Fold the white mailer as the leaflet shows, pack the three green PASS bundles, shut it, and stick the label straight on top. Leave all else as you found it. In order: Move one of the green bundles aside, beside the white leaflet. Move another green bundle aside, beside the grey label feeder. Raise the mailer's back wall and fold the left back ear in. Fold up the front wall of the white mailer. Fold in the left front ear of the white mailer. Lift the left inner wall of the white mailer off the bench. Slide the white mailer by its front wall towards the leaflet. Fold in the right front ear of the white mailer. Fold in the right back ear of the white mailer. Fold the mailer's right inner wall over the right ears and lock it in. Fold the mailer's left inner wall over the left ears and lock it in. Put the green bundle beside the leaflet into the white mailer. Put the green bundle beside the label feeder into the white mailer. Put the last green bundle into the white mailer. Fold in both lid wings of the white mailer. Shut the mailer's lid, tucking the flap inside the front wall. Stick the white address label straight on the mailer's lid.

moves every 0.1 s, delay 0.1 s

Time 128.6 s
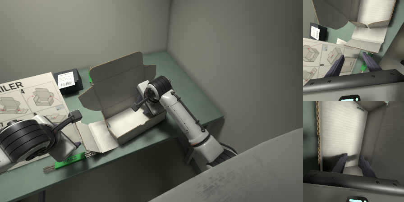C550 R489641361473588539451452573050e552608280 L425622312477586545572546449075e387576231 E476550

hold
L500501502
L500501503
L500501504
L500501504
hold
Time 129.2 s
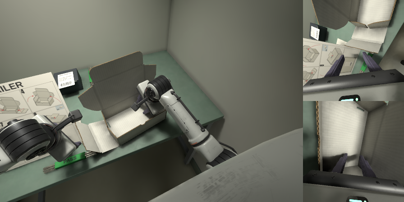C550 R489641361474588539450453573050e552607281 L425622312477586545572546449075e387576232 E476550

L499502502
hold
L502500504
L512496511500501500500
L520493517500504500500
L523494520499508502500
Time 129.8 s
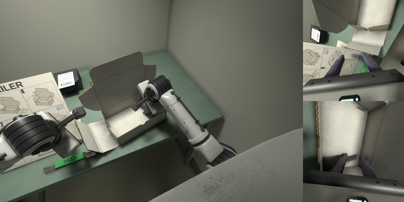C550 R489641361474588539450453573050e552607281 L429621315477586546572546448075e388576234 E476550

L521496519498511505500
L519498517497513509500
L517499515496512511500
L517497514496508510500
L519494515498504508500
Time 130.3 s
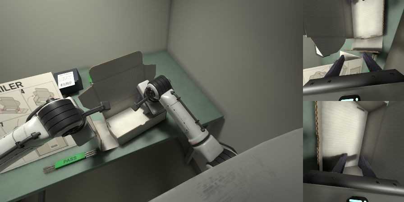C550 R489641361474588539450453573050e552607281 L439618323474585546552552432075e396574248 E476550

L520492516499502505500
L521493516500500503500
L522495516502499502500
L523497517
L523500517502500500500
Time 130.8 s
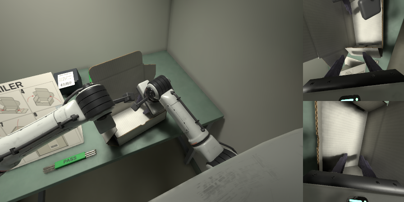C550 R489641361474588539450453573050e552607281 L451614331468583546546556431075e409572260 E476550

L522504517502500501500e520497513
L519508514502500501500
L515510512
L510512509501500500500
L508513506502501501500
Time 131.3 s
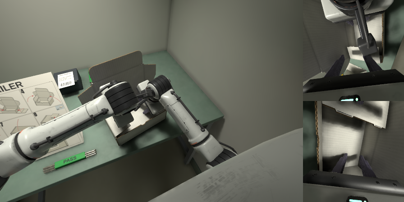C550 R489641361474588539450453573050e552607281 L462616338467581549545559433075e420571267 E476550

L505514504
L502514503500499499500
L500513501500494499500
L498512499500490500500
L497511498500489500500
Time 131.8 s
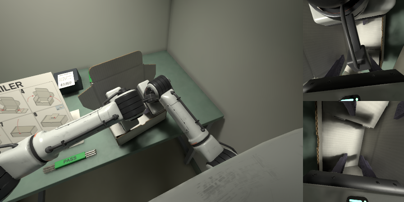C550 R489641361474588539450453573050e552607281 L463622339463579549548561437074e424574267 E476550

L496510498499489499500
L495510497499489499500
L494510496500489500500
L494509496500489500500
L494507497499490500500
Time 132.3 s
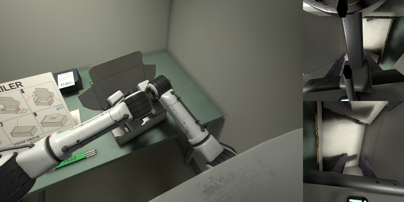C550 R489641361474588539450453573050e552607281 L461627336454579540560561448074e430577267 E476550

L495507498499492499500
L496507498500494500500
L496506498500494500500
L496505499499495500500
L496503500
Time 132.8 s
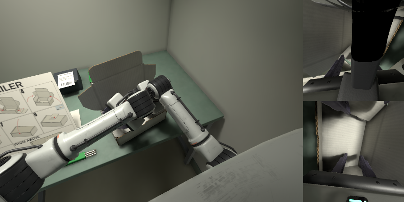C550 R488641361473588539450453573050e552607281 L459629334450580533567560457075e433578267 E476550

hold
hold
R500517500 L496502503497502496507
R500518500 L494502504493504491517
L494505502491507493500
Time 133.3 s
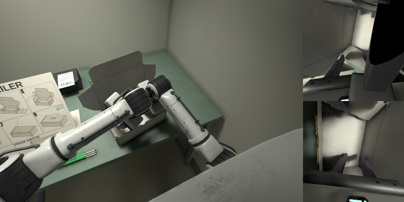C550 R488641361474588539450453573050e552607281 L458629335456585530571553454089e430578267 E476550

R500519500 L496508499490509498507
R500520500 L495511497490508501500
L493512497491506503500
R500521501 L491513497494506503500
L490515496496507502500
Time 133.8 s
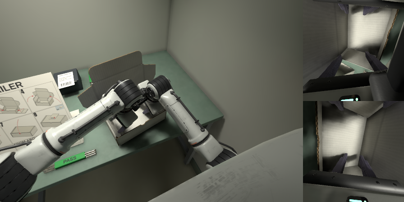C550 R488641361473588539450453573050e551607281 L458632334461589524565545439096e429577267 E476550

R500522501 L489519495496507502500
L488522495495507501500
L487523495494506500500
L486524494494505499500
L486525495493502498500
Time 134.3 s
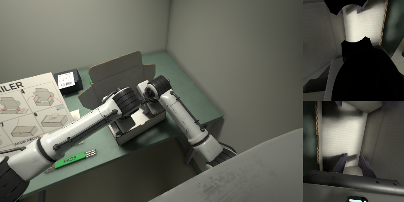C550 R488641362473588539451452573050e551607282 L457633334461586532553550432098e425578265 E476550

L486525495
L486526495492499497500
L486528495492500497500
R500522501 L485529494
L485530494491500498500
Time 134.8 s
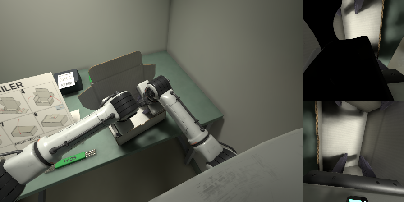C550 R488641362473588540451452573050e551608282 L457634334462586534553550431097e424579265 E476550

L485531494
hold
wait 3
R500519501 L487523495492497497500e495500498
R500517501 L489516497493495496500
L491508498494493494500
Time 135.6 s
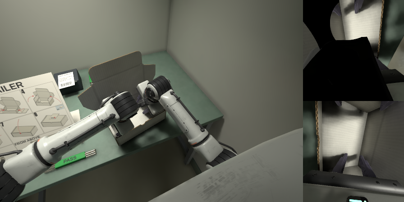C550 R488641361473588539451452573050e551608281 L457633334462586534553550432097e423578265 E476550

L493501500495492494494
L496495501498491494500
L501488503501491494487
L505483505504492494500
L506484506505492495500
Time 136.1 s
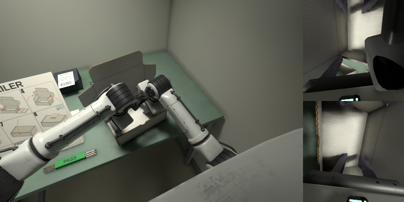C550 R489641361474588539450453573050e552607281 L457630333465589529565545439083e424577265 E476550

L504492504
hold
L500501502
hold
R500515500 L500502502499501499493
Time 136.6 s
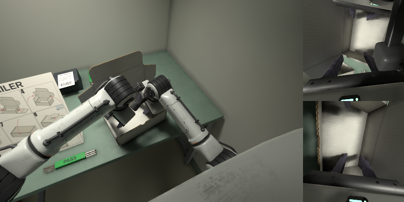C550 R489641361474588539450453573050e552607281 L459625334467589531571545446083e425576266 E476550

R500505500 L500498500498507495500
R500493500 L501494497497514490487
R500478500 L501492494496517488500
R500463500 L500491491495517488494
R500455500501500501500e490493513 L495493488495515488500
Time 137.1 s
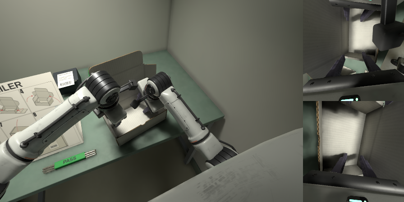C550 R489634360474588539450453573052e551606283 L459622332487594531563531429064e414576260 E476550

R500451499501501502500e488492513 L489497485496513489500
R499448495503503504500e489493510 L480501480497510491500
R499448492505505507500e491495505 L474503476497508492497
R498449492506505509500e492497503 L469505473497507493500
R497449493507503511500e492498502 L466507472497505494500
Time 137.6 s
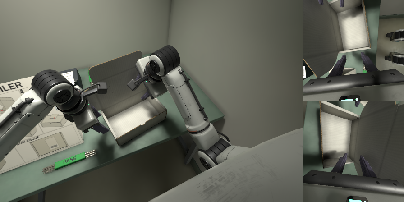C550 R489609358470584544457446573052e546603287 L451621323509596525552517416061e401578249 E476550

R495449495508499514500e494498502 L465508471497505494500
R493449498509495516500e496498502 L465507470497505494497
R492449499510492517500e497499502 L465506471497505494500
R491448500511490518500e497499502 L465507471497505494500
R491448500511490519500e496498502 L466506472498505494500
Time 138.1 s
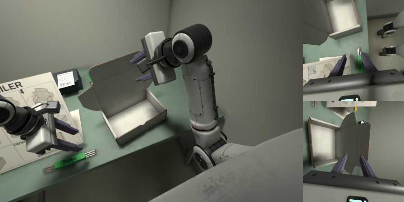C550 R486580355447565555472426561052e543602289 L432624307523596519545507411058e386577228 E476550

R491448499511490519500e494497502 L469505475498505495500
R492449499511490518500e493496503 L480504484498503497500
R493454500510491516500e493495503 L492503493499501499497
R496471500506494511500e495497502 L498501498499500500497
R498487500503497505500e498499500 L499500500499500500497
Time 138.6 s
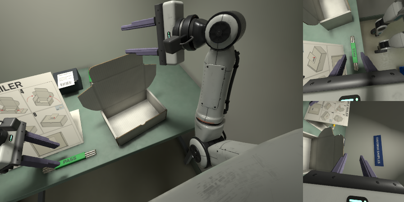C550 R481550355419528551492408539052e539600291 L419626296532594514539501408058e380573214 E476550

L500501501500500500500
R500500500
hold
L500500500
hold
hold
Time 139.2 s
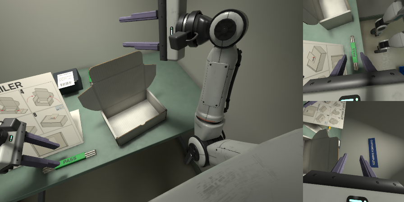C550 R481548355417526550494407537052e539600291 L419626296532594514539500408055e380573214 E476550

hold
hold
R501500499 L500499498
hold
L500500499
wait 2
L503514502
L506528504500501500500
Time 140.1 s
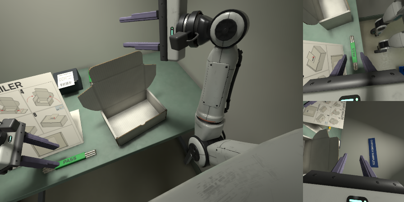C550 R481548355417526550494407537052e539600291 L419626295532594514539500408055e380573214 E476550

L508532504
L508528504500501500500
L507524503
L506520502
L504511502
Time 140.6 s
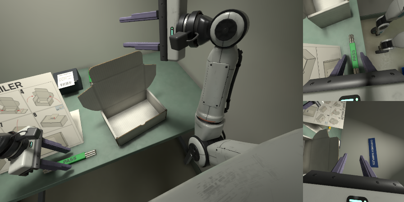C550 R481548355417526550494407537052e539600291 L423642297532594513537500407055e385580216 E476550

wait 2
L500500500500500500460
L500500500500500500460
L500500500500500500460
hold
L500500500500500500460
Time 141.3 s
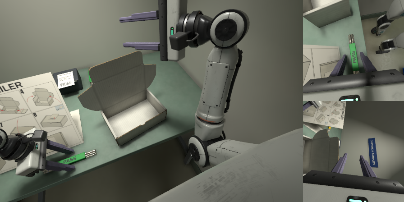C550 R481548355417526550494407537052e539600291 L423644298532594513537500407047e385580216 E476550

L500500500500500500474
hold
hold
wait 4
L499488499
L498476500
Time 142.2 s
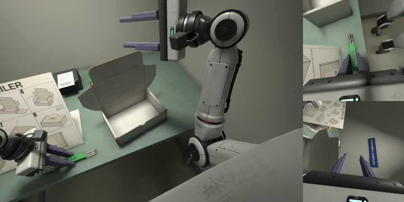C550 R481548355417526550494407537052e539600291 L423644297532594512537500407025e385580216 E476550

L503470505501499500500
L512470511502499499500
L522472518503499498500
L529474524503498498500
L533476528504497498500
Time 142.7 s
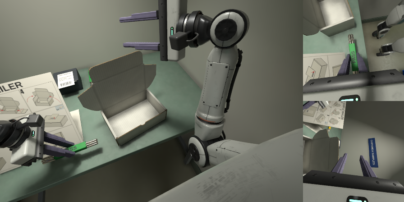C550 R481548355417526550494407537052e539600291 L430629303533593516539502408025e384578220 E476550

L535478528504497498500
L535481528503497498500
L535484528503497499500
L536488529502496500500
L537492529501496501500
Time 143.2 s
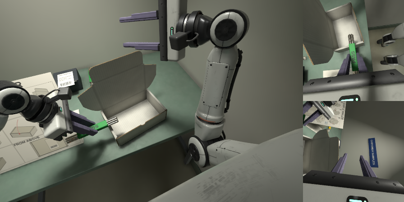C550 R481548355417526550494407537052e539600291 L449619319534591523544506411025e393579237 E476550

L537496528501496502500
L537500528501495502500
L538502529500495502500
L538502529500496502500
L536502528500496502500
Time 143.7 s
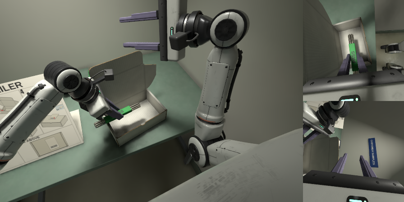C550 R481548355417526550494407537052e539600291 L470618335528593525552508415025e410578256 E476550

L532502524500496502500
L521500515500497502500
L509499507
hold
hold
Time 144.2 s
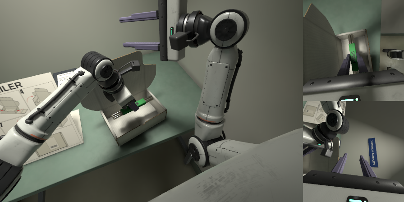C550 R481548355417526550494407537052e539600291 L482619344523594526556509417025e425574266 E476550

hold
hold
L499513502
L497527503
L497532503
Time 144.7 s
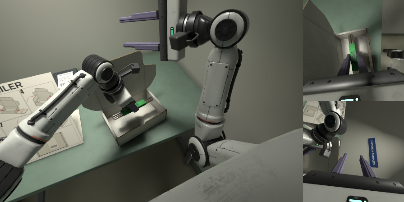C550 R481548355417526550494407537052e539600291 L482624345524594526556509417025e425574266 E476550

L497530504
L499528503
L499524503
L499519501
L499513500
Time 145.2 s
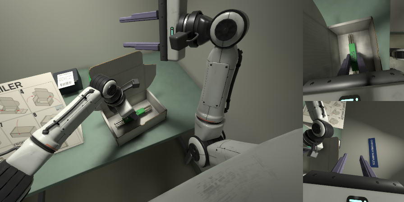C550 R481548355417526550494407537052e539600291 L481640346524594526556509417025e428579263 E476550

L500506500
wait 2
L500499500500500500510
hold
L500499500500500500513
hold
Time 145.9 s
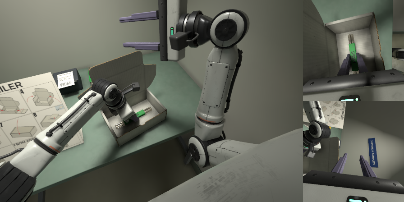C550 R481548355417526550494407537052e539600291 L481643346524594526556509417028e429580263 E476550

hold
hold
hold
hold
L500487499
L501473498
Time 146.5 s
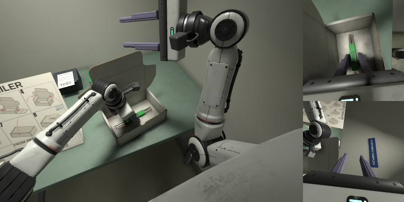C550 R481548355417526550494407537052e539600291 L481642346524594526556509417038e429580263 E476550

L503465495
L505463490e489490503
L504463483
L501465477500500500505
L500468472
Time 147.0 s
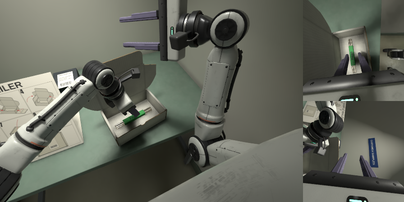C550 R481548355417526550494407537052e539600291 L482622340524593527556510418038e423576264 E476550

L498470469499500500508
L497471467
L497473468
L498483480
hold
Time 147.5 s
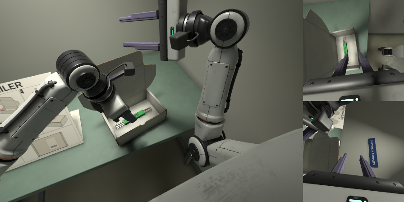C550 R481548355417526550494407537052e539600291 L481606324523593527556510418046e415576261 E476550

hold
hold
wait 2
L499500500
L497499500500499500500
L493498500499498502500e493491502
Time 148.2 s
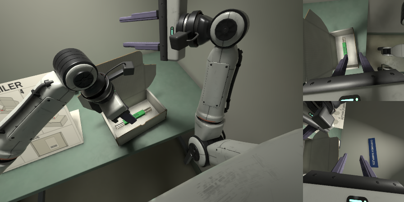C550 R481548355417526550494407537052e539600291 L481606323524594526556509417046e414575261 E476550

L487498500499497503500e488483504
L481497500498495504500e484479503
L476495500497493505500e482475503
L469493499497491506500e479469502
L463491498496489506500e476464499
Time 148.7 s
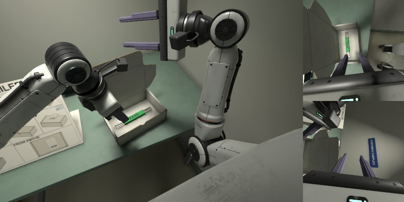C550 R481548355417526550494407537052e539600291 L473604324516596525562511422046e408566262 E476550

L457488498496486506500e476459497
L452485496496483506500e475454493
L448481494496480506500e476453489
Re499500499 L446477492497477505500e478452485
L445474489497475504500e480452481
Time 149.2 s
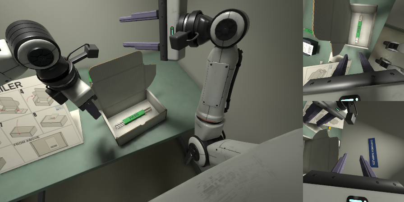C550 R481548355417526550494407537052e539600291 L445595321496598520583515446046e392538257 E476550

L446471487498474502500e481455476
L449470485499473500500e484457473
L454470482500472499500e486459469
L459469481500472498500e489464469
L465471481501474496500e491470469
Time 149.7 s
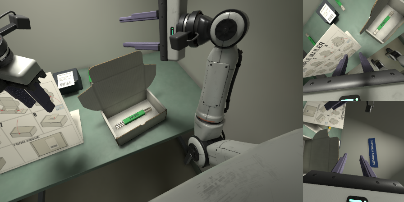C550 R481548355417526550494407537052e539599291 L419581314487598514598515489046e384519245 E476550

L470474482502476495500e493475469
L476477482502479495500e495480472
L482479485502481495500e497484477
L486483488501484495500e498487480
L490488490501488496500e498492484
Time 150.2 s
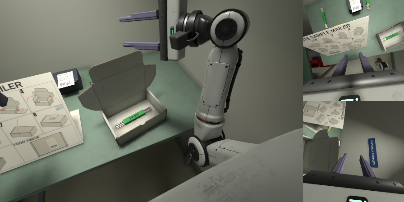C550 R481548355417526550494407537052e539599291 L404566304491599512594505533046e380506228 E476550

L493492493501492497500e498496488
L496496496
L499499499500499500500
hold
hold
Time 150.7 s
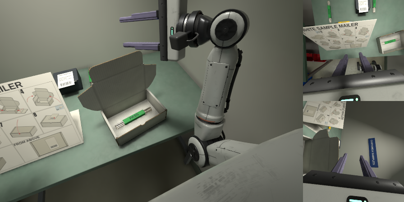C550 R481548355417526550494407537052e539600291 L401563301494599513589500545046e379503223 E476550

hold
L500500500 B500500501
B500500507
B500500518
B500500530
L499500499 B500500541
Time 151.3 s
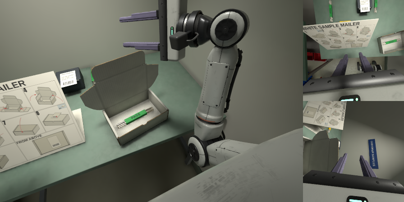C550 R481548355417526550494407537052e538599291 L401562301494599513589500545046e379503221 E476550

R499500499 B500500551
L499500499 B500500559
R499500500 B500500566
R499500500 B500500571
B500500574
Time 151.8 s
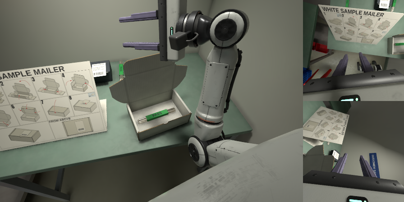C550 R481548355417526550494407537052e539600291 L400562301494599513589500545046e379504222 E476550

B500500576
B500500575
B500500572
B500500567
B500500561
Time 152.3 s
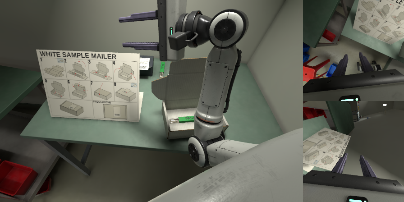C550 R481548355417526550494407537052e539600291 L400563301494599513589500545046e379504222 E476550

B500500553
B500500543
B500500532
R501500500 L501500501 B500500521
B500500510
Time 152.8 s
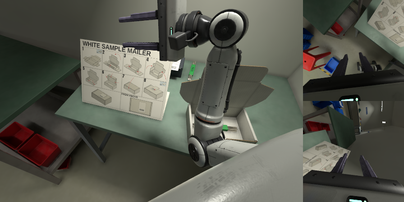C550 R481548355417526550494407537052e538600291 L400563301494599513589500545046e379504222 E476550

R502500501 L501500501 B506500502
B519500499
B534500500
B547500500
B554500500
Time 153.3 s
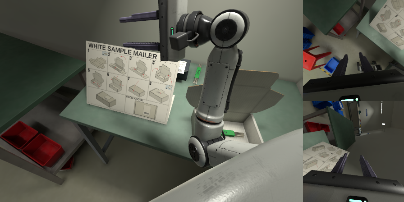C550 R481548355417526550494407537052e539600292 L401562301493599513589500545046e378504223 E476550

B556500500
B553500501
B546500501
B535500500
B520500500
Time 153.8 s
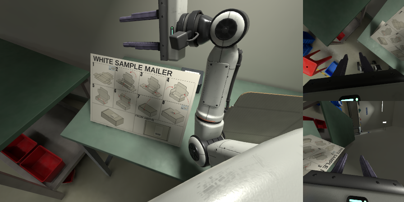C550 R481548355417526550493408537052e539599292 L401563301494599512589500545046e378503224 E476550

B506500499
B499500495
B498500487
B499500480
B500500473
